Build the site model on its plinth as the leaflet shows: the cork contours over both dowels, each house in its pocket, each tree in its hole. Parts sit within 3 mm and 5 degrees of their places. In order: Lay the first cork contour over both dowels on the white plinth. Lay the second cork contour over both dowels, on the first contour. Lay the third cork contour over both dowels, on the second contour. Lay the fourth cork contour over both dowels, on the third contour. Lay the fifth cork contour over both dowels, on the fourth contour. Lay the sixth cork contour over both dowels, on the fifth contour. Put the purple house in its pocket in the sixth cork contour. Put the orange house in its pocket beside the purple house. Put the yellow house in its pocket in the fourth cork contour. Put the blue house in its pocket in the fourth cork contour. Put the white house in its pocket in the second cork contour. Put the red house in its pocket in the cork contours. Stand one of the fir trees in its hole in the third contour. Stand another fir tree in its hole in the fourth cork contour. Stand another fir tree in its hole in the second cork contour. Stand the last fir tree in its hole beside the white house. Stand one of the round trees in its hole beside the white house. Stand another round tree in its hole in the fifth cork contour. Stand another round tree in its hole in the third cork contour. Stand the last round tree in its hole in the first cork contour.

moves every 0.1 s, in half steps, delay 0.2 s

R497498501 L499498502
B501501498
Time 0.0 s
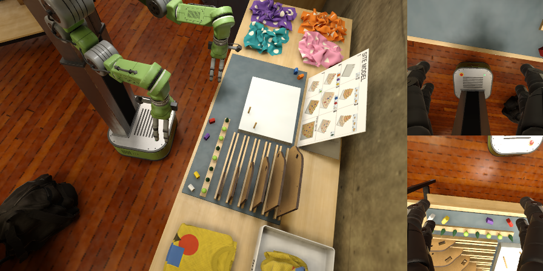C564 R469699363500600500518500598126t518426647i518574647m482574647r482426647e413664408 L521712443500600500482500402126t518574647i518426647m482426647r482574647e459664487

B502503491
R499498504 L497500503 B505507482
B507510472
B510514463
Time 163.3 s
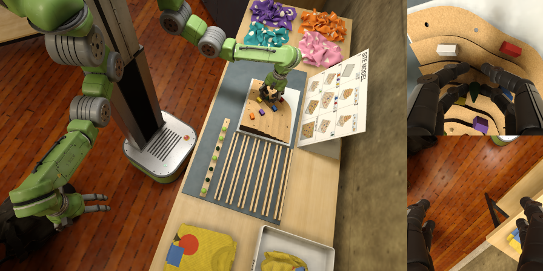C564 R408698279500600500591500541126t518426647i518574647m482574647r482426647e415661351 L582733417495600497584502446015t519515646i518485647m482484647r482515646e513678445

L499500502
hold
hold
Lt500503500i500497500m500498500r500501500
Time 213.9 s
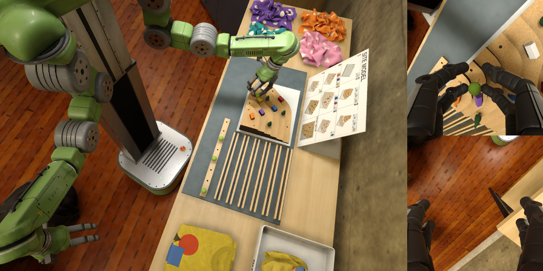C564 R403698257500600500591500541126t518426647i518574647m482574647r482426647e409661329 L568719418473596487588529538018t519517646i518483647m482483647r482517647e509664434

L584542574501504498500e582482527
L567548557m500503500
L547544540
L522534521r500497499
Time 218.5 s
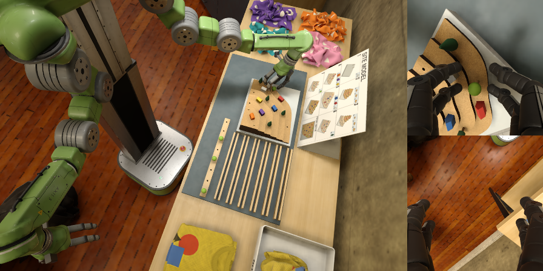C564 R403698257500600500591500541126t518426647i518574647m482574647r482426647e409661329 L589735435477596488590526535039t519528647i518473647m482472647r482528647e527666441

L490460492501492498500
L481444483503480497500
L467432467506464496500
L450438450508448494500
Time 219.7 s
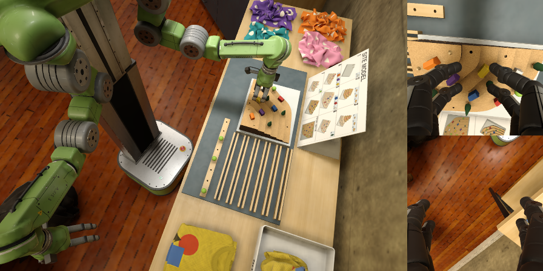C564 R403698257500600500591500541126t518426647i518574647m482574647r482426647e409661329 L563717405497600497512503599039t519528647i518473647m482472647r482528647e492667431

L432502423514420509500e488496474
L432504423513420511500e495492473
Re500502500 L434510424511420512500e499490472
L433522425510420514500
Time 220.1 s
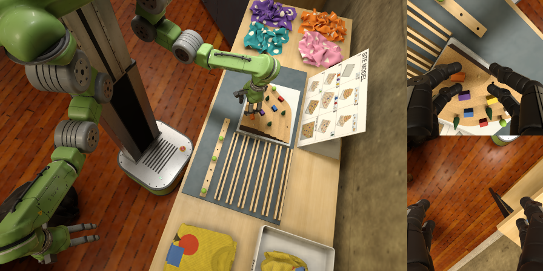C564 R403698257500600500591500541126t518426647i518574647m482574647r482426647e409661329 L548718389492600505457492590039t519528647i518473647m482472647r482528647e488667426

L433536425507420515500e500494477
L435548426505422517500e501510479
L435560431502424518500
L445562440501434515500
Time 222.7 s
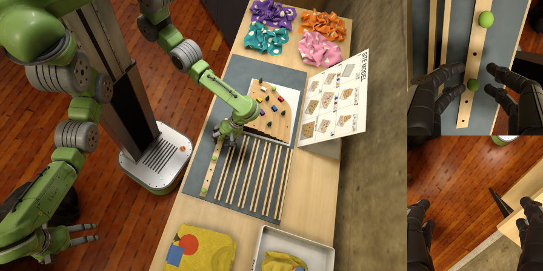C564 R403698257500600500591500541126t518426647i518574647m482574647r482426647e409661329 L524741362471596494405472515027t519522646i518479646m482479646r482521646e487671419

Lt500498499i500503499m500503499r500497499
Lt500496499i500505498m500505498r500495498
Lt500498499i500502499m500502499r500497499
Lt500497500i500504499m500505499r500495499
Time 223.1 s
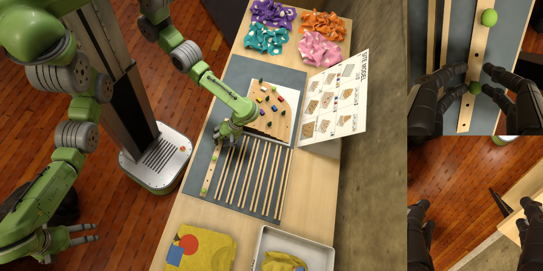C564 R403698257500600500591500541126t518426647i518574647m482574647r482426647e409661329 L524742363471596494405472515018t519517646i518483646m482483646r482518646e487672419

hold
L499498502t500499500
L499496502t500502501i500497502m500500501r500500501
L499494502
L499492502
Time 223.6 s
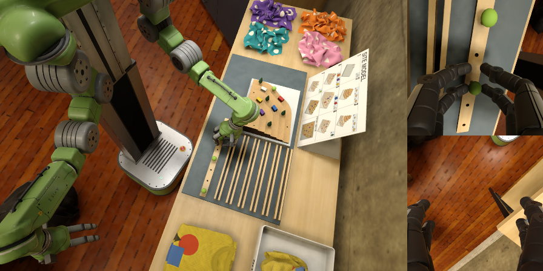C564 R403698257500600500591500541126t518426647i518574647m482574647r482426647e409661329 L524742362471596494405472515012t519515646i518487645m482483647r482517647e487672419

L499490502t500501500
L499488504i500499500r500499499
L499486504m500501499r500498499
L499484502
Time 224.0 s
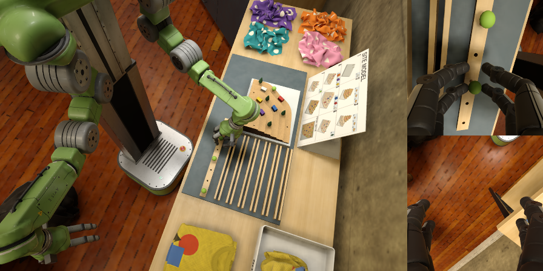C564 R403698257500600500591500541126t518426647i518574647m482574647r482426647e409661329 L524740362471596494405472515017t519517646i518484647m482482647r482518647e487671419

L501482503
L505472510500496500500m500502499
L514460520500490500500
L531450538500478500500r500498499e502488518
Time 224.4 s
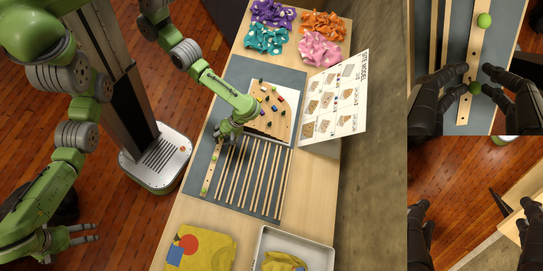C564 R403698257500600500591500541126t518426647i518574647m482574647r482426647e409661329 L525736363471596494405473514017t519517646i518483647m482483647r482517647e487669419

L549444560500468500500e504496525
L567444581500456500500m500502500e508500531
L577448595499448502500e515498531
Re500498500 L584454599501444503500e522500529
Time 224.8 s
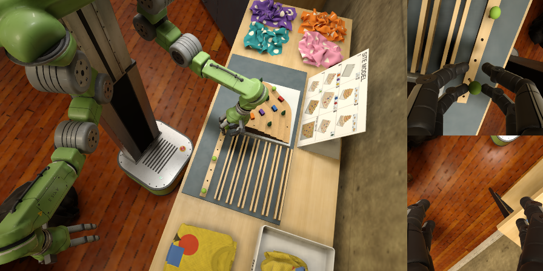C564 R403698257500600500591500541126t518426647i518574647m482574647r482426647e409661329 L534725374474596487404473493017t519517646i518483647m482483646r482517646e487668425

L583462601502444501500e527496526
L582480599502446501500e527496526
L576498592502448501500e527498525
L559516574503458499500e523502519
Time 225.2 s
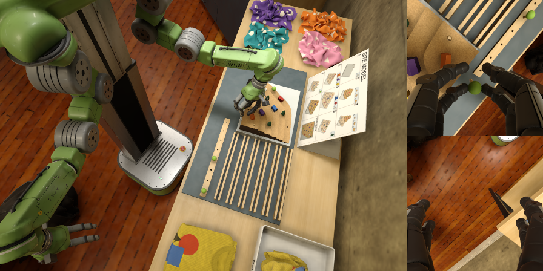C564 R403698257500600500591500541126t518426647i518574647m482574647r482426647e409661329 L552718393480595477414471457017t519517646i518483647m482483647r482517646e492667431

L543526551501472498500m500503499r500498500e516508514
Re500500500 L522526529501484498500e508514507
L509518512
Lr500497499
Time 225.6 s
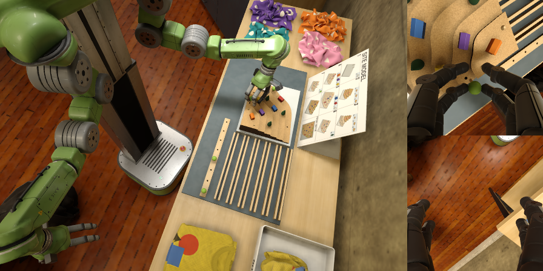C564 R403698257500600500591500541126t518426647i518574647m482574647r482426647e409661329 L562722405485595474427471439018t519517646i518483647m482483647r482517647e496668434

hold
hold
hold
L499502504497500501500
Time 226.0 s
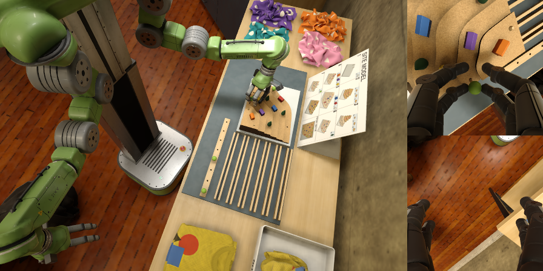C564 R403698257500600500591500541126t518426647i518574647m482574647r482426647e409661329 L562723405486595474427472438018t519517646i518483647m482483647r482517647e495669434

L496506505497500503500r500497499
L496506505497500503500
L496506505
L495506502
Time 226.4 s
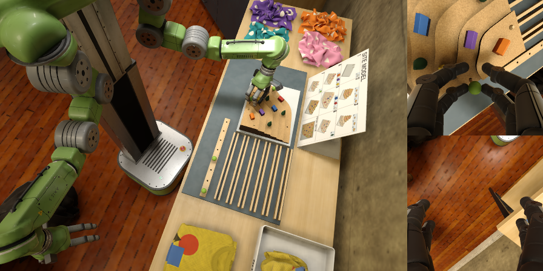C564 R403698257500600500591500541126t518426647i518574647m482574647r482426647e409661329 L562724405484595473427470438018t519517646i518483647m482483647r482517647e496669434

L495506502
hold
hold
hold
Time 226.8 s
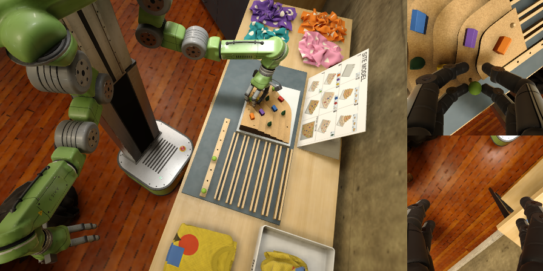C564 R403698257500600500591500541126t518426647i518574647m482574647r482426647e409661329 L561725405484595472427470438018t519517646i518483647m482483647r482517647e495670435

hold
L497496501
L497492501500498500500
L501486504500488500500m500503499
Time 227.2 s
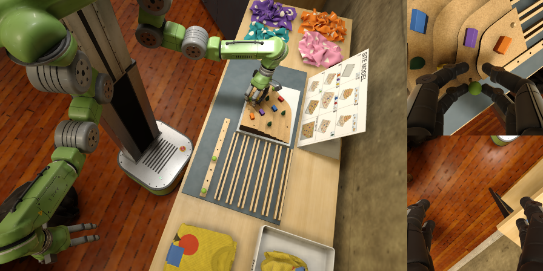C564 R403698257500600500591500541126t518426647i518574647m482574647r482426647e409661329 L561725405484595472427470438018t519517646i518483647m482483647r482517647e495670435

L502484505500478500500
L502488505498470499500
L502498505497468501500r500496499
L502504505499474502500
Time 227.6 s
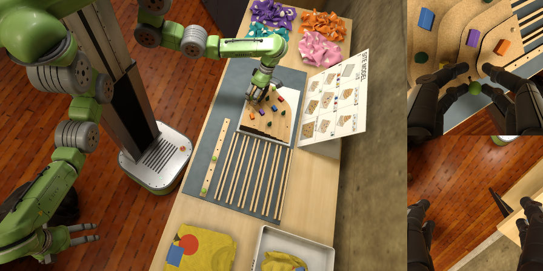C564 R403698257500600500591500541126t518426647i518574647m482574647r482426647e409661329 L562723406488595470436469429018t519517646i518483647m482483647r482517647e493669435

L501506503500486500500
L499504502
L499502502500498500500
hold
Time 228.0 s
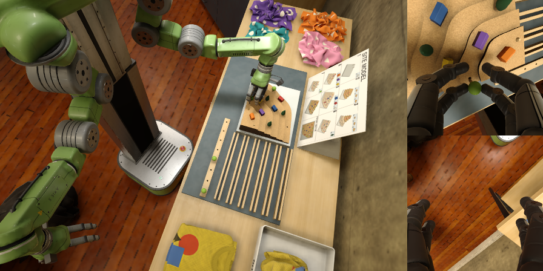C564 R403698257500600500591500541126t518426647i518574647m482574647r482426647e409661329 L562724406491594468446469422018t519517646i518483647m482483647r482517647e491669436

hold
L497502501499500502500r500497499
L498504499501500504500
L498506499
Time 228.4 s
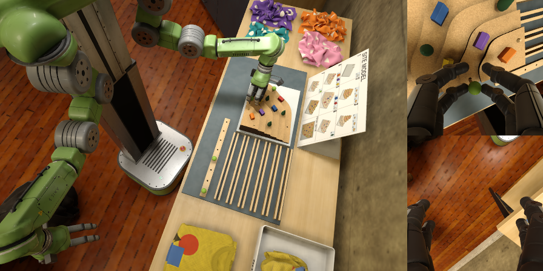C564 R403698257500600500591500541126t518426647i518574647m482574647r482426647e409661329 L562724406491594468446468422018t519517646i518483647m482483647r482517647e492669436

L497504501
L495506502
L495504502
hold
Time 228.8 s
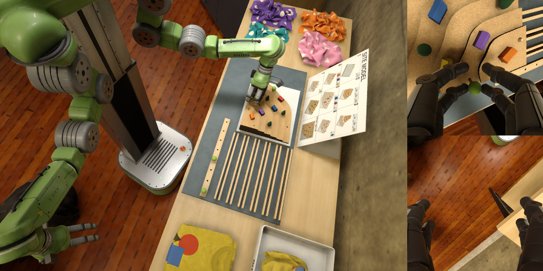C564 R403698257500600500591500541126t518426647i518574647m482574647r482426647e409661329 L562725406489594469447468422018t519517646i518483647m482483647r482517647e492669436

hold
L499500502
Lm500504499
L499500502
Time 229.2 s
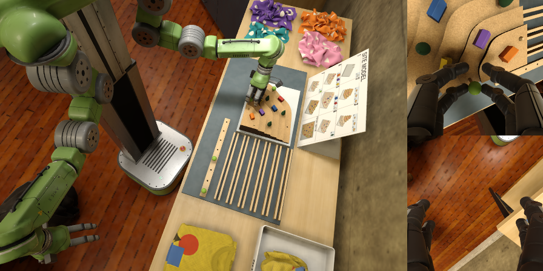C564 R403698257500600500591500541126t518426647i518574647m482574647r482426647e409661329 L562725406489594469447468422018t519517646i518483647m482483647r482517647e492670436

L501504503501502504500
L502508501501502509500
L502508501
L500506500
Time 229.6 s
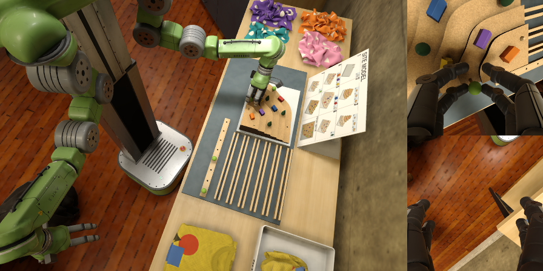C564 R403698257500600500591500541126t518426647i518574647m482574647r482426647e409661329 L562726406486594469447467422018t519517646i518483647m482483647r482517647e494669435

hold
L497500501500500500500
hold
L499500502
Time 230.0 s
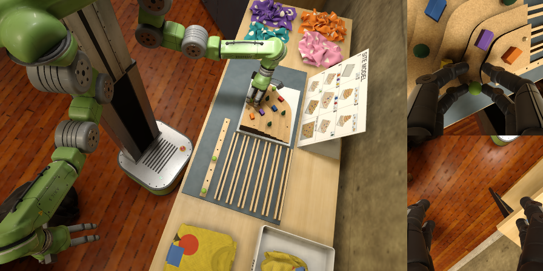C564 R403698257500600500591500541126t518426647i518574647m482574647r482426647e409661329 L562727406485594470448466422018t519517646i518483647m482483647r482517647e495669435

hold
Lm500503499
hold
Lt500503500i500497500m500500499r500499499
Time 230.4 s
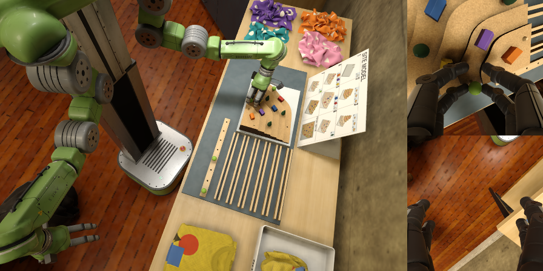C564 R403698257500600500591500541126t518426647i518574647m482574647r482426647e409661329 L562727406485594470448466422018t519517646i518483647m482484647r482517647e495669435

Lt500507500i500493500m500495499r500504499
Lm500494499r500505499
Lm500494500r500506499
Lr500504501
Lm500498501
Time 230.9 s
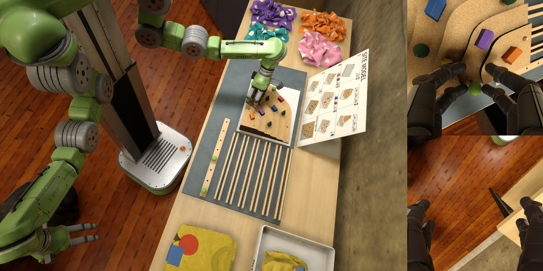C564 R403698257500600500591500541126t518426647i518574647m482574647r482426647e409661329 L562727406485594470448466422029t519523646i518478647m482479646r482521646e495669435

L499498502
L499492502
L499482502
L496466499
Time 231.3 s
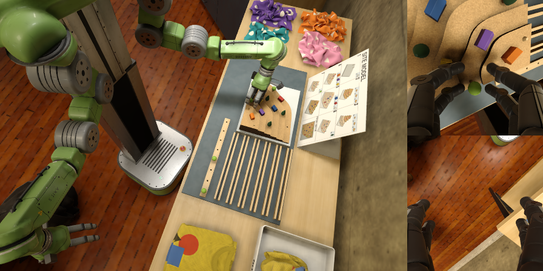C564 R403698257500600500591500541126t518426647i518574647m482574647r482426647e409661329 L562727406485594470448466422031t519524646i518477647m482476646r482524647e495669435

L494450494503504499500
Re500498500 L483448477506516496500e495490490
L467458455509528493500e488500481
L449484429513544488500e474510472
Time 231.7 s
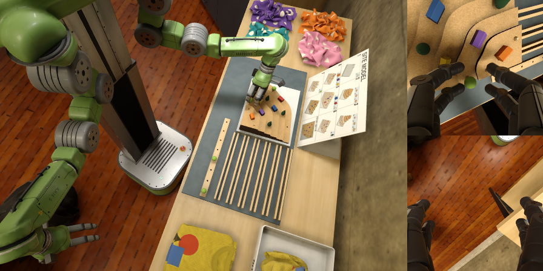C564 R403698257500600500591500541126t518426647i518574647m482574647r482426647e409661329 L561720405485595471446468422031t519524646i518477647m482476647r482524647e494666434

L433506407516558484500e467516467
Re501500498 L423522392517564481500e461528465
L420528389517568476500e461528467
Re500498500 L420532389513568475500e461532472
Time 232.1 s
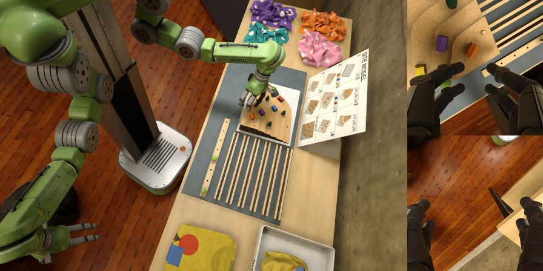C564 R403698257500600500591500541126t518426647i518574647m482574647r482426647e409661329 L550718389488598486420482443031t519524646i518477647m482476647r482524647e487669428

L420534391509568474500
L420534391504568472500
L419536393501568473500
L422540396499566472500
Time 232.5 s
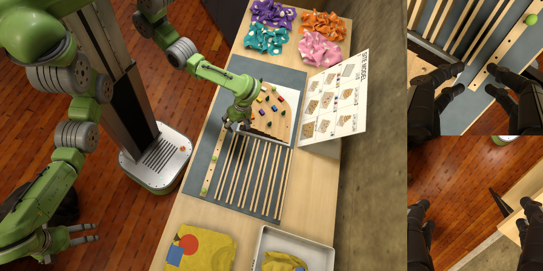C564 R403698257500600500591500541126t518426647i518574647m482574647r482426647e409661329 L534724366503600498401503487031t519524646i518477647m482476647r482524647e479676423

L428542405496562475500
L441542422495550479500
L456538444493538485500
L476528471494522492500
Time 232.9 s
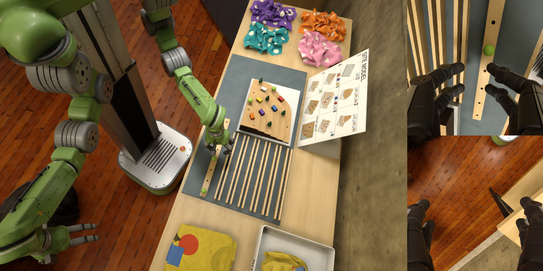C564 R403698257500600500591500541126t518426647i518574647m482574647r482426647e409661329 L519733345520598493408521532031t519524646i518477647m482476647r482524647e474682419

L489516488497510497500
L499506497
hold
hold
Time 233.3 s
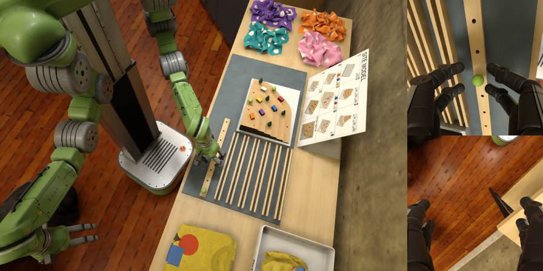C564 R403698257500600500591500541126t518426647i518574647m482574647r482426647e409661329 L514738339525596488415527544031t519524646i518477647m482476647r482524647e473684419

hold
L499502502501500498500
L497504501503500497500
L497508501506500496500
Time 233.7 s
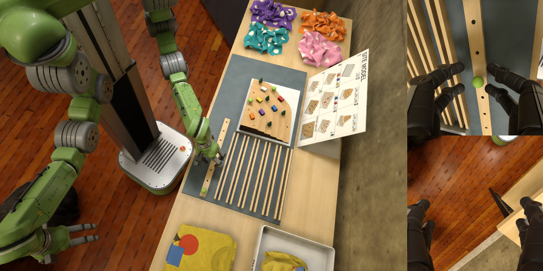C564 R403698257500600500591500541126t518426647i518574647m482574647r482426647e409661329 L514738339525596488415528544031t519524646i518477647m482476647r482524647e473685419

L498514499508500494500
L500518500508500494500
L499516502
L499512504
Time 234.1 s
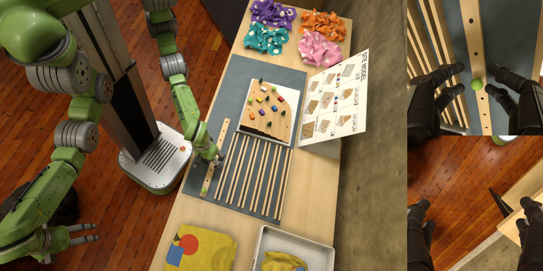C564 R403698257500600500591500541126t518426647i518574647m482574647r482426647e409661329 L514741338528596493416528546031t519524646i518477647m482476647r482524647e473685416

L499508504
hold
L499500502
hold
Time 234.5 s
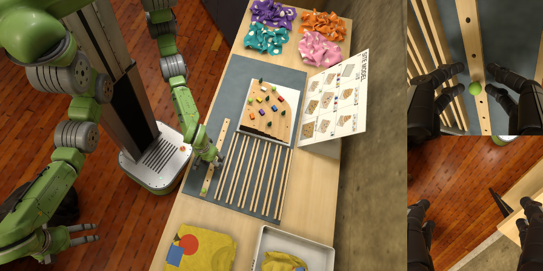C564 R403698257500600500591500541126t518426647i518574647m482574647r482426647e409661329 L514743339529596494416528546031t519524646i518477647m482476647r482524647e473685416

hold
Lt500498500i500503500m500503500r500497500
Lt500495500i500505500m500505500r500495500
Li500505500m500505500r500495500
Lt500495500i500505500m500505500r500495500
Lt500497499i500505498m500505498r500495498
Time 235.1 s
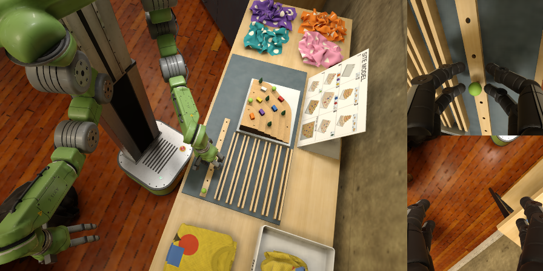C564 R403698257500600500591500541126t518426647i518574647m482574647r482426647e409661329 L514743338529596494416528546025t519520646i518480647m482479647r482521647e473685416

Lt500499500i500502500m500502500r500498500
Lt500498500i500503499m500503499r500496499
Lt500498500i500504499m500504499r500495499
Lm500505499
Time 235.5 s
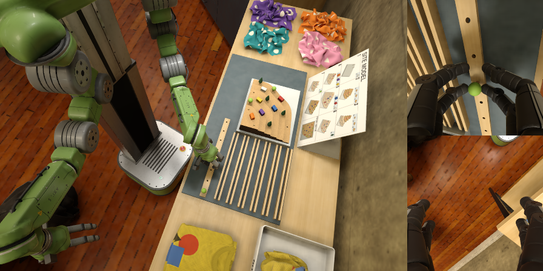C564 R403698257500600500591500541126t518426647i518574647m482574647r482426647e409661329 L514743338529596494416528546017t519517646i518484646m482482646r482517646e473685416

Lt500501500i500498501m500501500r500500501
hold
Lm500501500
Lr500499499
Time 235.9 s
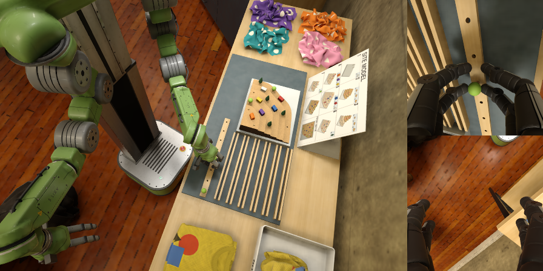C564 R403698257500600500591500541126t518426647i518574647m482574647r482426647e409661329 L514743338529596494416528546014t519516646i518486646m482483646r482517647e473685416

L499496502i500499500
L499494502
L499490502
L499490502m500502500
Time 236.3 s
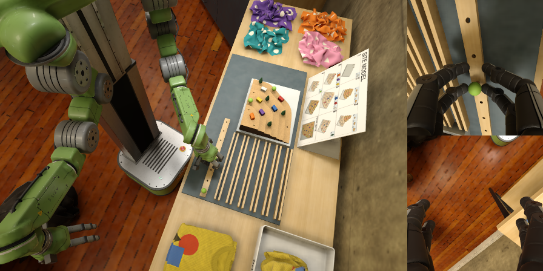C564 R403698257500600500591500541126t518426647i518574647m482574647r482426647e409661329 L514743338529596494416528546017t519517646i518484647m482482647r482518647e473685416

L499488502r500498499
L497486501
L499484502
L501482503
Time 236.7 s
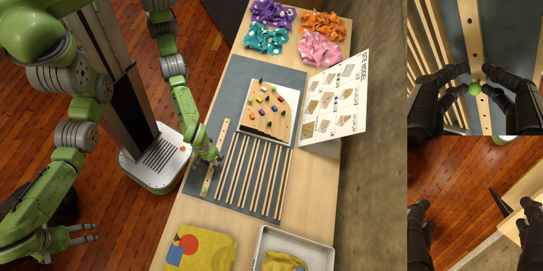C564 R403698257500600500591500541126t518426647i518574647m482574647r482426647e409661329 L514741338529596494416528546017t519517646i518483646m482483647r482517647e473684416

L506472508500502500500
L512458515500506500500m500503499r500498500
L529442527500512500500
L547430542500520500500
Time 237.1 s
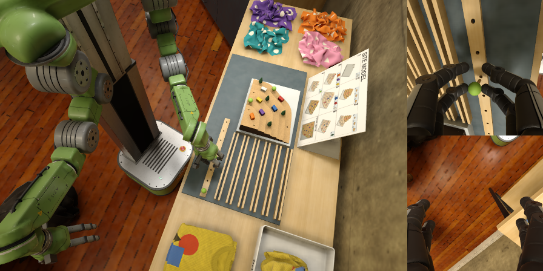C564 R403698257500600500591500541126t518426647i518574647m482574647r482426647e409661329 L515736339529596493416529547017t519517646i518483646m482483647r482517646e473683417

L566428559499528502500
L579432570499534502500e515496529
L590446576497538501500e519500526
L594462582499538502500r500497499e522500521
